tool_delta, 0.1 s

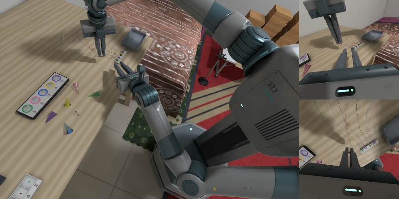R -111 584 594, 4 100 2, 92 -4 40, 7. L -21 588 535, -45 34 83, 88 0 48, 20. Camera 651, 18 84 52, 98 -21 0

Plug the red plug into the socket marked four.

R503513494502478493501 L501484538500500500500
